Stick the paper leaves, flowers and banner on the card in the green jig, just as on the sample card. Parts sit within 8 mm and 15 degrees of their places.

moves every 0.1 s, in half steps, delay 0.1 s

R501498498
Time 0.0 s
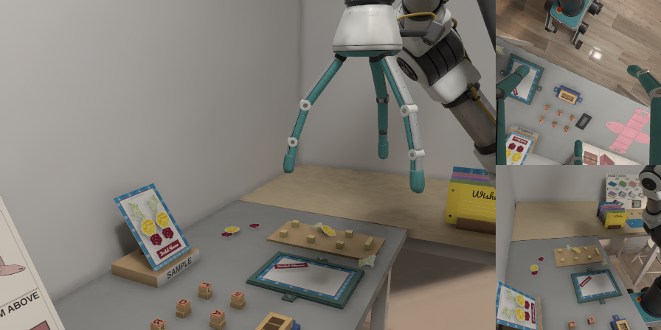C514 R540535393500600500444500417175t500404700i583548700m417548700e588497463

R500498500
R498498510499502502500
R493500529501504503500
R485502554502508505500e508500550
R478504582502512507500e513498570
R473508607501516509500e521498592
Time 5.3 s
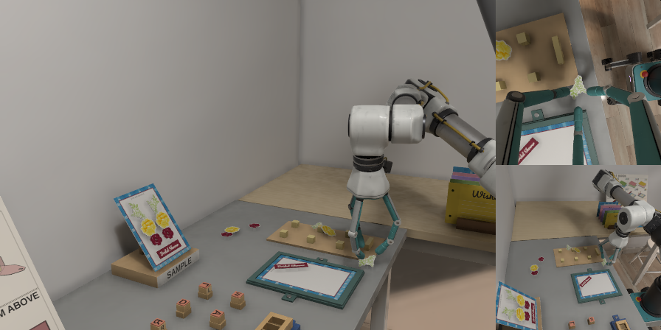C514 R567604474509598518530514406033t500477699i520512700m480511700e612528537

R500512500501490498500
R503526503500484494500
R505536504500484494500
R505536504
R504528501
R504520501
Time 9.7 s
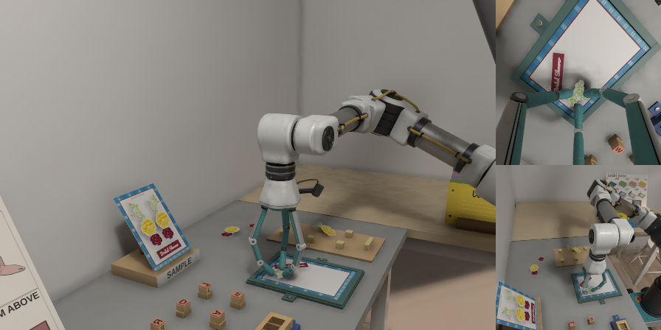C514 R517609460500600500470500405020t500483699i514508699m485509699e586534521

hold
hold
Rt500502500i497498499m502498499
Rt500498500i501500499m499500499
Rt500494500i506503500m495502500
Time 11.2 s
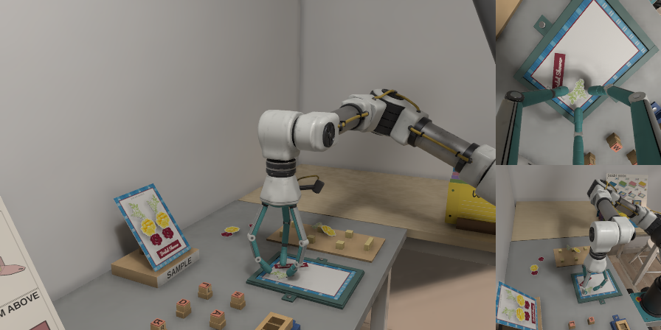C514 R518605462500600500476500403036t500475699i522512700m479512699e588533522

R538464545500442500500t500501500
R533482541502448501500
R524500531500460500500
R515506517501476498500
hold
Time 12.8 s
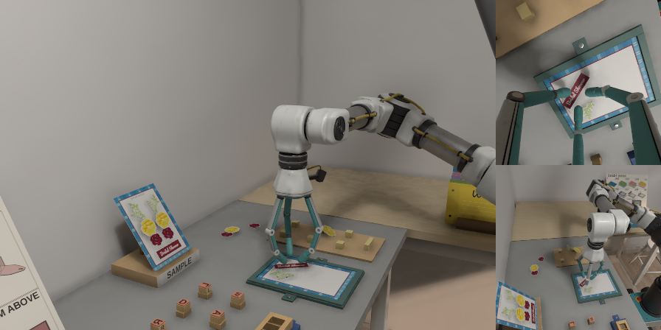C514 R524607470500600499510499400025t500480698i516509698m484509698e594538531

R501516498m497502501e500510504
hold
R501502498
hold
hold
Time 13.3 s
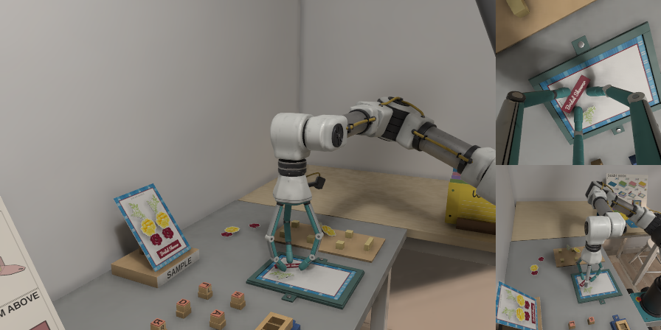C514 R524610470500600497510497401031t500479699i519511699m481511699e595539531

Rt500504500i496498500m505497500
Rt500510500i491495500m509494500
Rt500502500i497498499m504498499
Rt500505498i493496497m507496497
hold
R501500496t500506499i494496499m506496499
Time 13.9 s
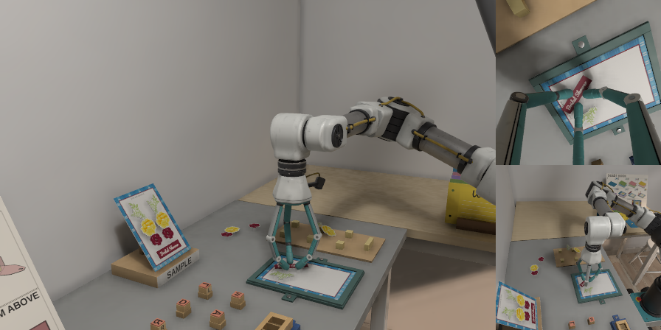C514 R524610470500600497510496401016t500484698i512508697m489507698e595539531

R501498496m504497499
hold
R499492497t500503500m503497499
R497480501500498500500
R481472510502488501500
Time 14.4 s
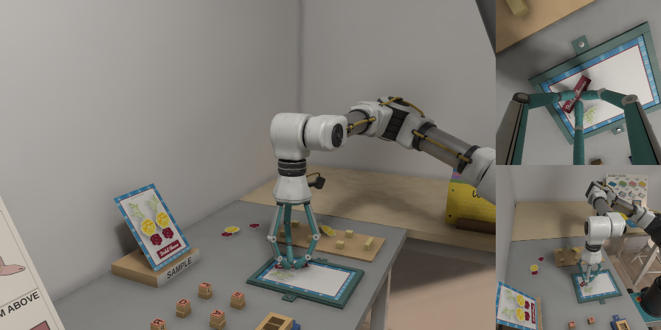C514 R524609470500600496510496401010t500487698i509506698m492506698e594539531

R456466524502474501500
R430472537504458501500
R411484546504446501500e459520473
R407496551506442502500e457526472
R414506548506446502500e456524470
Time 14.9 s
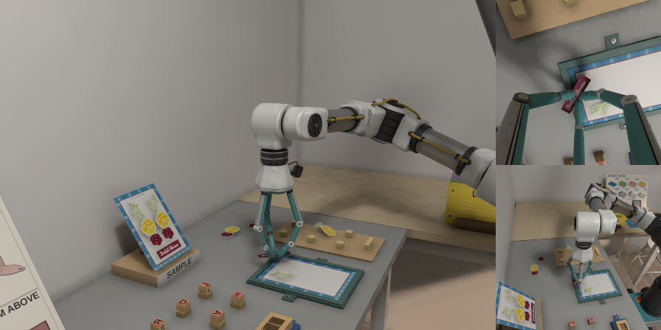C514 R513605476501600498532498405009t500487699i508506698m493506698e591540528

R431512537504456501500
R453516527504470501500
R473512515504482501500
R487508506
R496504500501496503500
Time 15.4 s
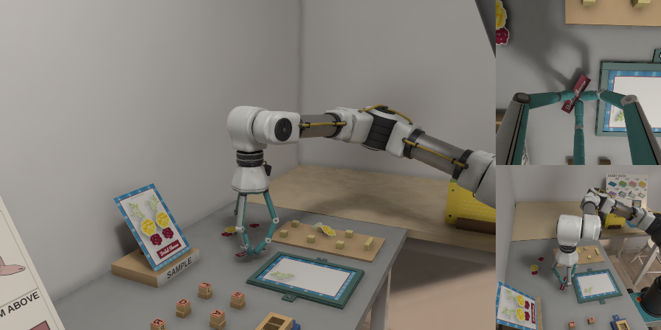C514 R502607483500600500554500416008t500487699i508506698m493506698e584544524

hold
hold
hold
R501506496506500502500
R503512493511500504500
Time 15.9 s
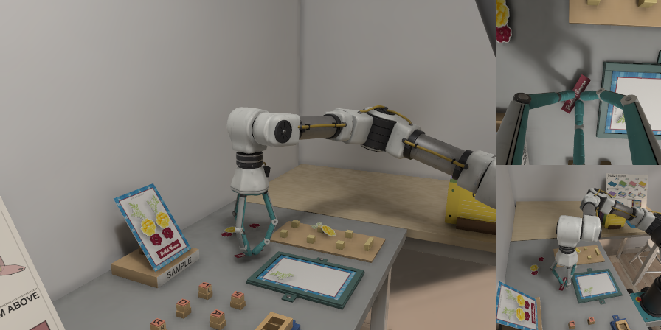C514 R502608483500600500555500416008t500487699i508506698m493506698e584544524

R503516493
R501516492
R500514496504500501500
R501514496
hold
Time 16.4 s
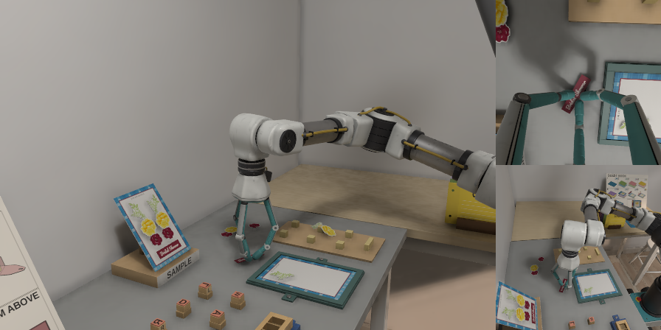C514 R502611483498600505555506416008t500487699i507506697m493506698e584545524

hold
hold
hold
Rt500500499i503500500m497500500
R501502498t500493500i510504501m490504501
Rt500488501i515507502m485507502
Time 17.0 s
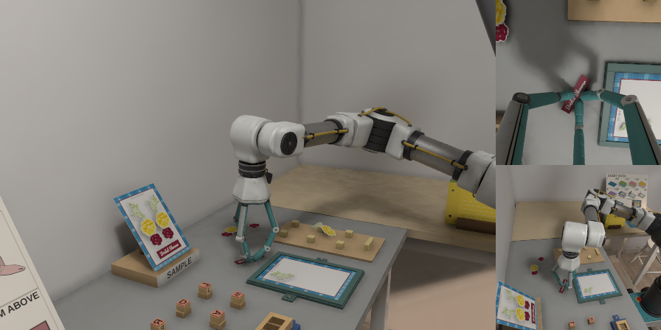C514 R502612483497600506555506416010t500486698i509506697m492506697e584545524

Rt500487502m486507502
Ri509505502m490505502
Ri507504502m492504502
Rt500501500i507504502m493504502
Rt500501500m493504502
R501498496
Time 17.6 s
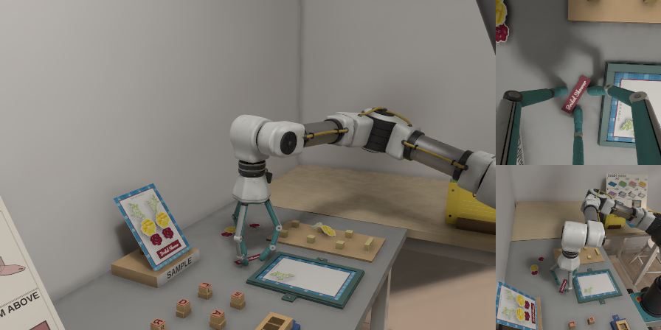C514 R502611483497600505555506416038t500474700i522513699m478512699e584545524

R501494498i506503501m494504502
R506482502i505503501
R515472510
R542462536498498499500i498499500m499500500e539486533
R569460564i496498499m503498499e568488557
R592462593496498499500m504497499e596492577
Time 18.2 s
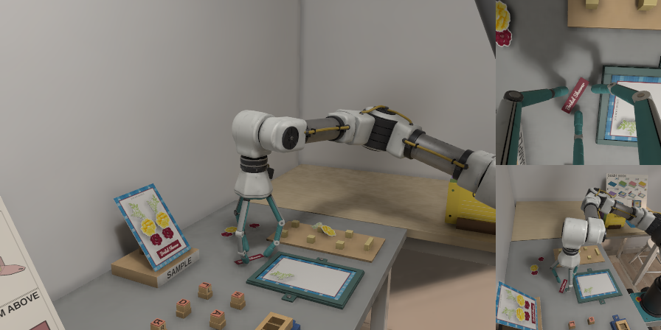C514 R504608484498600505555506417046t500474700i527515700m473516701e586544526

R607468609m504498499e613498584
R617472617496500499500i499499500e626506584
R621480619494500498500e632518580
R621484619e633524572
R619488618495498496500e631524560
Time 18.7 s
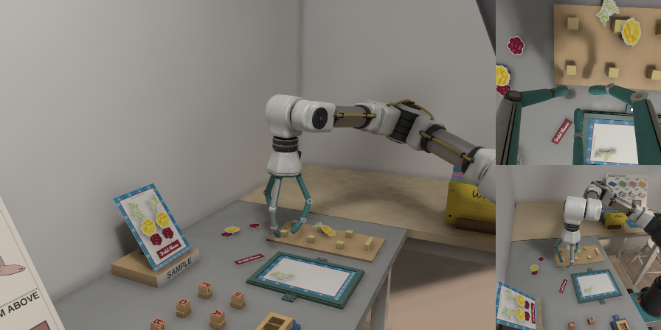C514 R524603505498600503555503417040t500474700i523513699m477513699e608543541

R606492607e619522547
R593496591497498497500
R569502566
R547506544
R525506523
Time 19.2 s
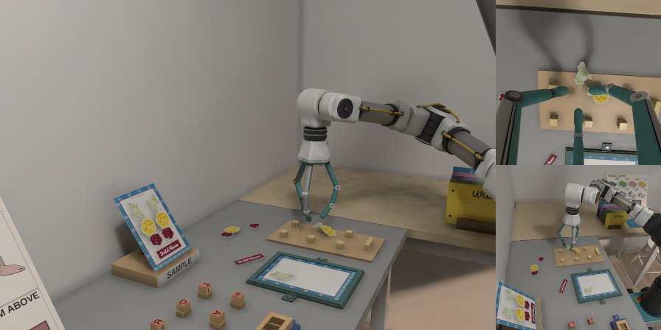C514 R544602525499600500556500417039t500474700i523513699m477513699e631547551

hold
hold
hold
hold
R501512498
R501526496
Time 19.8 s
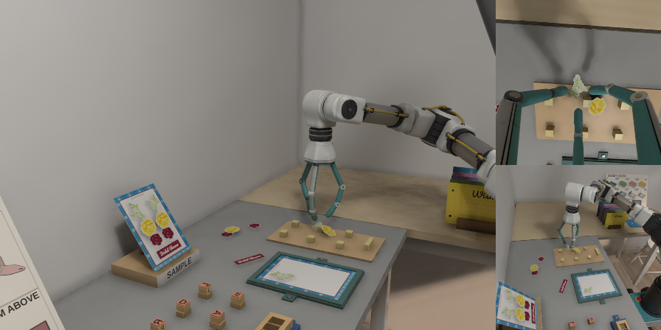C514 R547603528500600500556500417039t500474700i523513699m477513699e635548552

R501536496
R501536496
R501528498
R501520498
hold
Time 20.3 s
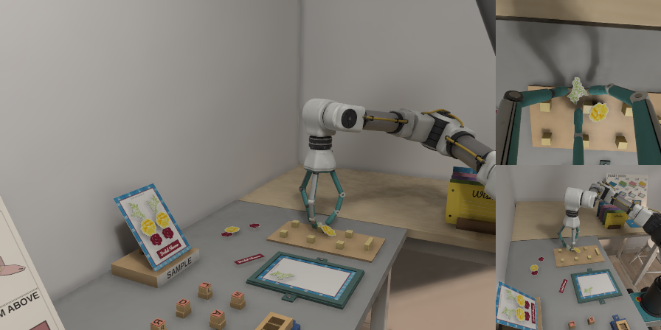C514 R547609528500600500556500417039t500474700i523513699m477513699e635551552

hold
hold
hold
R501500498t500505500i496498500m504498500
hold
R501502496t500505500i500501500m504498500
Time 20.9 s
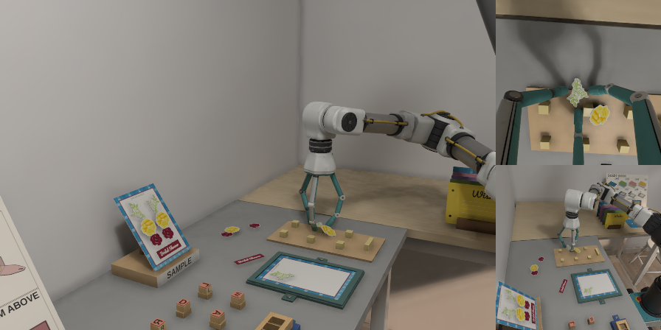C514 R548610528499600500556500417038t500475700i522513699m478513699e636552553

R500502496501500498500t500505500i501501500m504498500
Rm504498500
Rt500501500i498500500m500499500
R501500496t500504498i493496498m504497498
R501498498
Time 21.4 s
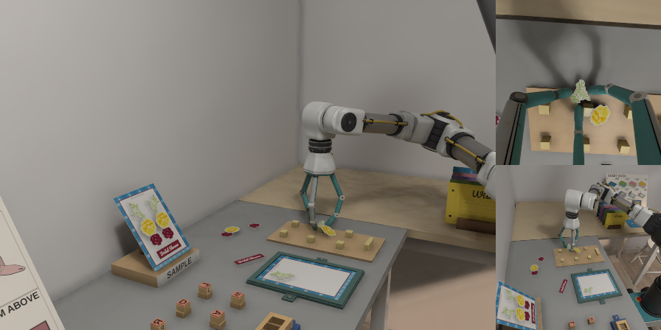C514 R547610528500600500556500417030t500481700i523512700m483510699e635552552

R500494500t500504499i492497498m505497499
R497488501
R496476499500504500500t500501500i495498499m503498500e497488497
R495462491500510500500i500499500m501499500e491482494
R487448469500532500500t500502500i498499500m502499500e481466488
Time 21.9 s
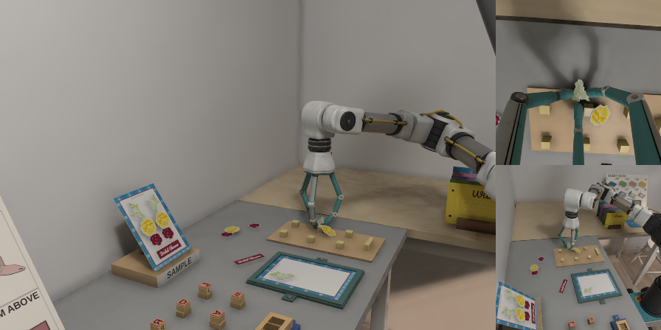C514 R547609528500600500556500417019t500485698i516509698m487507698e635550552

R477442444500558500500i498499500
R468450423500580500500
R475464434500568500500t500497501i500500501m496502501
R485482457500544500500
Rm497502501
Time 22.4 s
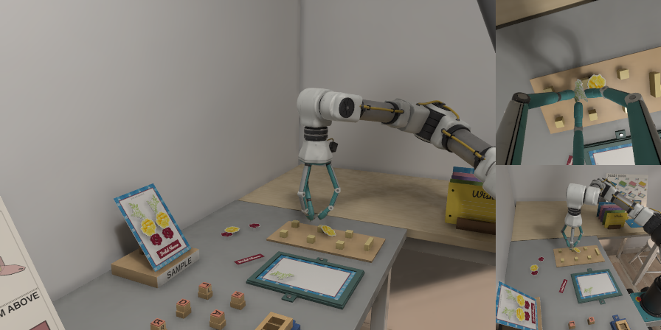C514 R543600519500600500525500403017t500486698i514508698m488507698e628544549

Ri500500501
hold
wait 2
Rt500501501
hold
Rt500502500
